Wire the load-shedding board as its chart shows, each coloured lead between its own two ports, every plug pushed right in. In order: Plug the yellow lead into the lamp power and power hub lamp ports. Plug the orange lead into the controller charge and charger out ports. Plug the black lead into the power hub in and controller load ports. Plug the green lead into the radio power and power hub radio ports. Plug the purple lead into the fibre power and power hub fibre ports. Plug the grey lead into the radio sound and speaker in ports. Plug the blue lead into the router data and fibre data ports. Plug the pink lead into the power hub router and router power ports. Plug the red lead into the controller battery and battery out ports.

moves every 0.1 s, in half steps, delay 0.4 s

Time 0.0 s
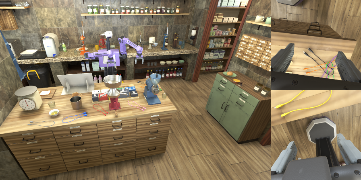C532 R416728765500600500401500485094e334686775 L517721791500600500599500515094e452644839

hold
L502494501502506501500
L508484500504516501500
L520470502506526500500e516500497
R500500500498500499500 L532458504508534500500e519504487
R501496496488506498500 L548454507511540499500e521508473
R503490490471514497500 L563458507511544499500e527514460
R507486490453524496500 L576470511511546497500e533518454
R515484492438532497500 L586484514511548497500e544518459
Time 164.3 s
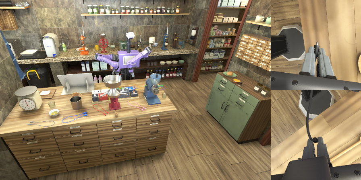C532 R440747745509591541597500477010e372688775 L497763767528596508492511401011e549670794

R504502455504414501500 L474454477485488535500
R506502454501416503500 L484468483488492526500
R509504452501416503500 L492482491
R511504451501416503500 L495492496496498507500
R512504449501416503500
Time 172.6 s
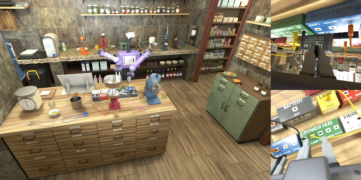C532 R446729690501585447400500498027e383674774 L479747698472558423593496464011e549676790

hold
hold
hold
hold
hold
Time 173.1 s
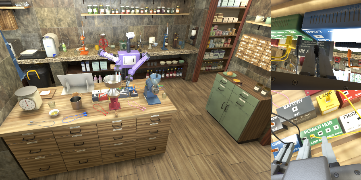C532 R446729690501585447400500498027e383674774 L475758688474555420595500469011e542688784

hold
hold
L500502500
L500504500
L502508501
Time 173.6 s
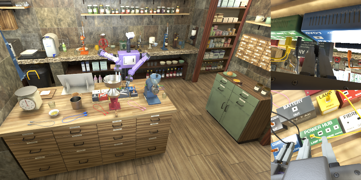C532 R446729690501585447400500498027e383674774 L475758687475555420595500469011e542689783

L502510501
L502510501
L499512502
L499512502
L500514500
L500516500
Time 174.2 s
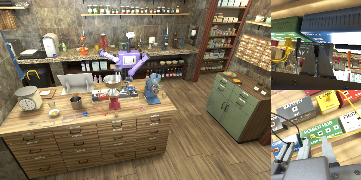C532 R446729690501585447400500498027e383674774 L475759687475555420595500469011e542690783

L500518500
L500520500
L500524500502500501500
L500526500
L500530500
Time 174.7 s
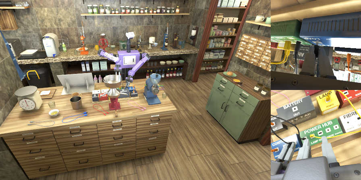C532 R446729690501585447400500498027e383674774 L475761687475554420595499469011e543692782

L500528500
L500532500
L499502497504500499500
hold
hold
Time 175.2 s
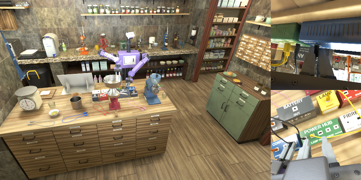C532 R446729690501585447400500498027e383674774 L475763688474553419595500470011e543694782

hold
hold
hold
hold
hold
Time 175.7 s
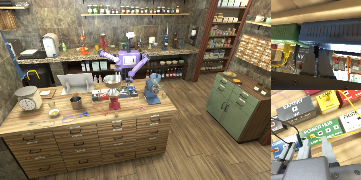C532 R446729690501585447400500498027e383675774 L475763688474554420595500470011e543693782

hold
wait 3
L500500500500500500516
hold
L500500500502500501500
hold
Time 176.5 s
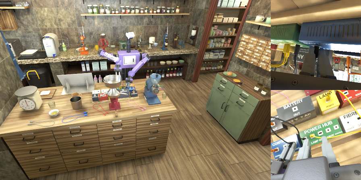C532 R446729690501585447400500498027e383674774 L475763688475554420595500470011e543693782

L501496503
L502492507
L503490509
L503488511
L506478521
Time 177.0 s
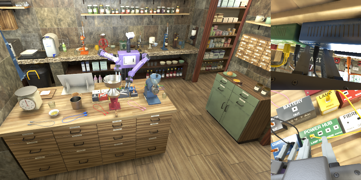C532 R446729690501585447400500498027e383674774 L475763687474555420595500470027e543693782

L514462536
L531446554503500499500
L554440569507498498500
L579450569516496495500
L602474557526496491500
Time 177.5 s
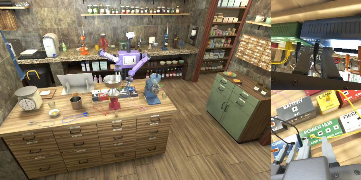C532 R446729690501585447400500498027e383674774 L476761690474555420595500470027e544691783

L618496539535494490511
L625508522539492489500e532452544
L622510511541492490500e545484529
L612510504541494490500e557514513
L597512499541494490500e552534500
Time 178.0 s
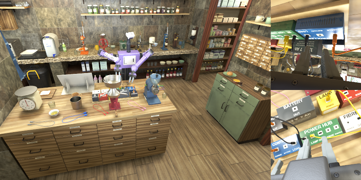C532 R446729690501585447400500498027e383674774 L487751701477561424596500471027e555676791

L579512495538496491500
L554510496531496493500
L528504496520498496500
hold
L504500501
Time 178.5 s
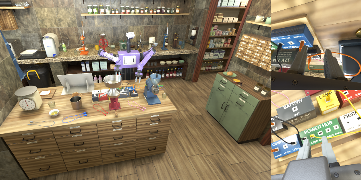C532 R446729690501585447400500498027e383674774 L513753704487582444597500476038e564673797

hold
L502500501
hold
hold
B500500505
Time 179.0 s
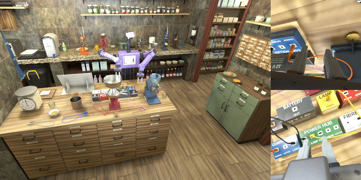C532 R446729690501585447400500498027e383674774 L518754703489588454597500477038e566677795

B500500518
R502500501 L502500501 B500500537
R506500500 L506500502 B500500552
B500500560
R508498502 L506500502 B500500560
B500500552
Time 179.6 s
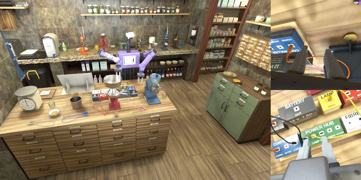C532 R449729689502585447400500496027e385674772 L521754704491588454598500479038e567677797

R497498501 B500500538
R494500498 B500500519
L494500498
R492502498
hold
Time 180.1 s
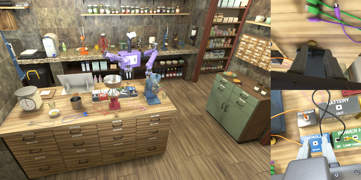C532 R485729688513585449403500476027e404674756 L552754717500588452600500500038e578677818

hold
hold
hold
hold
hold
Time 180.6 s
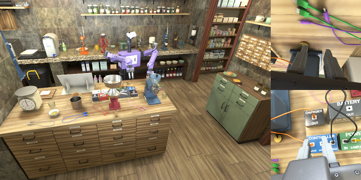C532 R490729688515585449404500472027e407675754 L556754720502588452600500503038e579677821

L526504496504498501500
L557510493508494500500
L593518489510492501500
L615524486510490501500
L629528482510492501500
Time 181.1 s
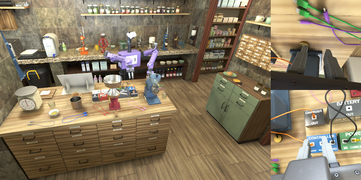C532 R490729688515585449404500472027e407675754 L556754720502588452600500503038e579677821

L636530480510492501500e521566486
L638534480510492501500e513574477
L639536478510492501500e499580468
L631542478508492500500e487588460
L615548479507494498500e470592449
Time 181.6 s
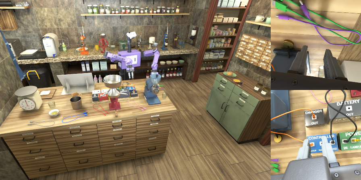C532 R490729688515585449404500472027e407675754 L573758717503591458600500508038e582684820

L584552486504494499500
L551552491
L525544495
L509534497
L505520497
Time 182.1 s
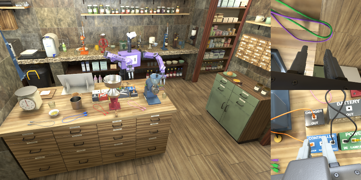C532 R490729688515585449404500472027e407675754 L598765713504593465599501513038e582701813

hold
hold
hold
hold
L501512503500494500486
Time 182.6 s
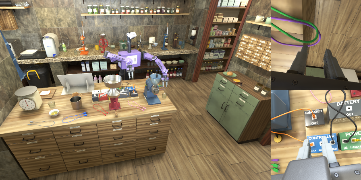C532 R490729688515585449404500472027e407675754 L608774712505594466599500515038e578710809

L505522506500488500500
L506530508500486500500
L506530506501488498500
L503526505
L501524503
L499522502
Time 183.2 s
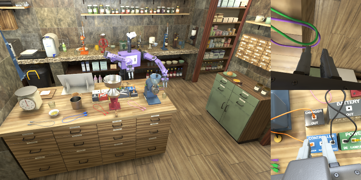C532 R490729688515585449404500472027e407675754 L608776712506594466598500517024e578711809

L500520500
hold
L500506500
hold
L501500503500500500476
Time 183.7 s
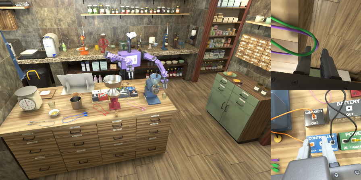C532 R490729688515585449404500472027e407675754 L609782713508594467597499523024e578713809

L502500501
hold
hold
hold
hold
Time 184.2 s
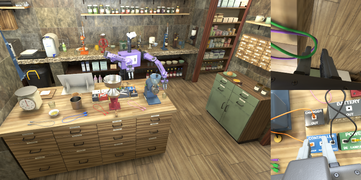C532 R490729688515585449404500472027e407675754 L609783713508594467597499523009e577714809

L499500502500500500530
hold
hold
hold
L499494502
L497484510
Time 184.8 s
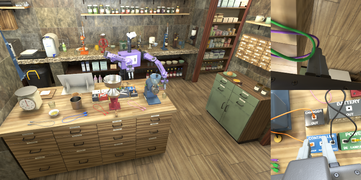C532 R490729688515585449404500472027e407675754 L609783713508594467597499522000e577714808

L495474515499500502500
L496468520
L497472518
hold
L498492506
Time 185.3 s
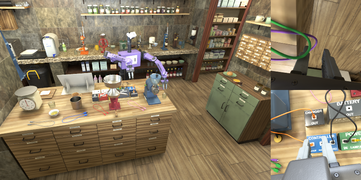C532 R490729688515585449404500472027e407675754 L609783713508594467597499523030e578713809

hold
hold
hold
L500508500
L503516499
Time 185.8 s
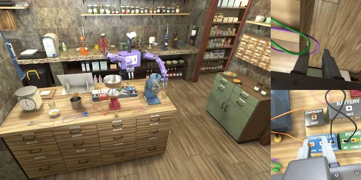C532 R490729689515585449404500472027e407675754 L608778716507594467597500523030e583706813

L503524499
L503524499
L503524499
L503522499
hold
L500508500
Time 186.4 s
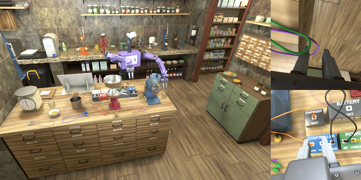C532 R490729688515585449404500472027e407675754 L608780716507594467597500522030e583708813

L500504500
L500502500500500500470
hold
hold
hold
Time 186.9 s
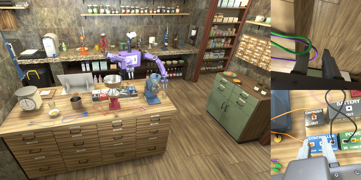C532 R490729688515585449404500472027e407675754 L609784716507594467597500522030e582710812

hold
hold
L500488500
L500476500
L499460502
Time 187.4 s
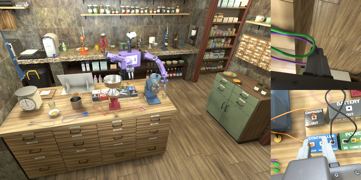C532 R490729688515585449404500472027e407675754 L609784716507594467597500522003e582711812

L497450501
L497430501501500498500
L496412501e507456513
L491394501
L487386502
L477384501500498500500
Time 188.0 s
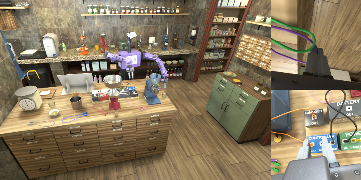C532 R490729688515585449404500472027e407675754 L608779716507594467597500523003e582707812

L468386503498498499500
L455390503496496499500
L448394507496496499500e496436526
L439398508494494500500e495438528
L434400511494494500500e494440527
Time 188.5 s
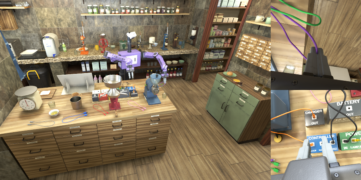C532 R490729688515585449404500472027e407675754 L606759716508594467597499523003e583696815

L432402510494494498500
L431404512494496498500
L429406513494496498500
L428406515494494498500
L430406516494494498500
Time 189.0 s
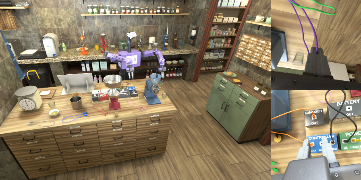C532 R490729688515585449404500472027e407675754 L596737717510593463597500526003e582683820

L429406518492494498500
L429408518492494498500e472454523
L431414520492494498500
L435422520492494498500
L442430518492494498500
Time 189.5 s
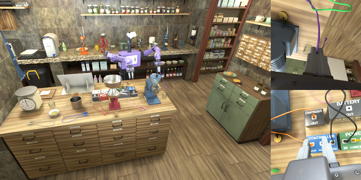C532 R490729688515585449404500472027e407675754 L583719719513591460596499529003e577671825

L448440517492494498500
L460450515492492498500
L474468511
hold
hold
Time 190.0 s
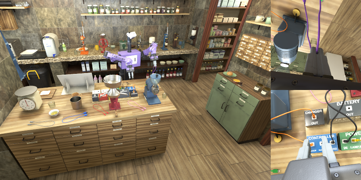C532 R490729688515585449404500472027e407674754 L569701723516588456594499534003e571661830

hold
hold
hold
hold
hold
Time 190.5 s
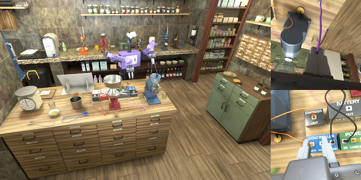C532 R490729688515585449404500472027e407674754 L562694725519586453593500537003e568658833

hold
hold
hold
hold
hold
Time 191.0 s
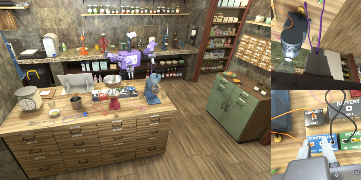C532 R490729688515585449404500472027e407674754 L562694725519586453593500537003e568658833

hold
hold
hold
hold
hold
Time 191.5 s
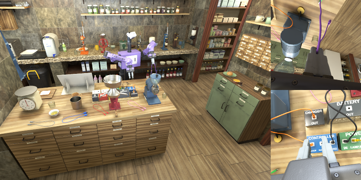C532 R490729688515585449404500472027e407674754 L562694725519586453593500537003e568658833

hold
B499500498
B497500490
B493500478
R496498501 L495498503 B489500464
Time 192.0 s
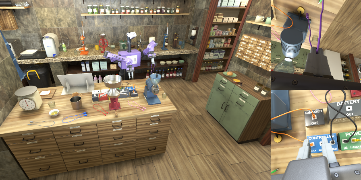C532 R490729688515585449404500472027e407674754 L562694725519586453593500537003e568658833

R493498502 L491496501 B485501452
B481501442
R493498502 B478501435
L497498503 B477501429
R499498504 B476502424
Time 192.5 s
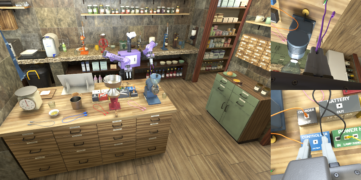C532 R479729690511585449402500478027e400674760 L554694722516586452595500532003e565658830

B476502423
B476502426
L500498500 B477502431
B479501436
B482501445
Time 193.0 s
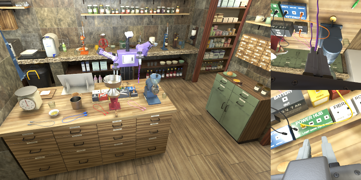C532 R438729703500585447400500500027e374675793 L518694718505586450599500510003e551657818

B485501454
R503500497 L505502497 B488501465
B493500478
R505500497
R506502494 L508502496
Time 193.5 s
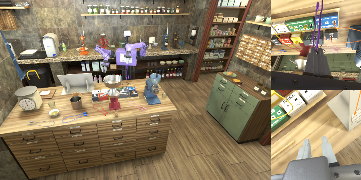C532 R392729732485585449404500528027e357675831 L473693724491586450598500482003e535657811

R506502494 L506502495
hold
hold
hold
hold
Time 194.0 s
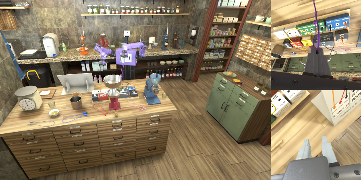C532 R382729740482585450406500535027e355674842 L462694727488586451597500475003e531657810

hold
hold
hold
hold
hold
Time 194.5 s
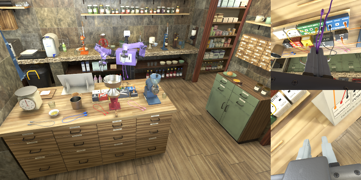C532 R383729740482585450406500535027e355674842 L463694727488586451597500475003e531657810

L511498512509498497500
L527496521518496495500
L551496533525494495500
L573498542525494495500
L593504546524494497500
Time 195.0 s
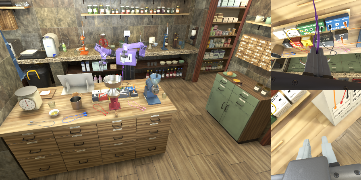C532 R383729740482585450406500535027e355674842 L463694727488586451597500475003e531657810

L607508546522492496500e577498522
L615512542520492498500
L615516540518492497500
L616518536515492498500
L616520536513492498500e586516533
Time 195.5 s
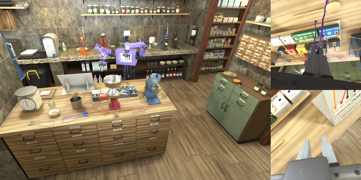C532 R382729740482585450406500535027e355674842 L473693733492592463598500478003e536656812

L618522537513490500500
L618524537513490500500
L617528534515490500500
L615532534515490498500e574536531
L611538535515488498500e577550522
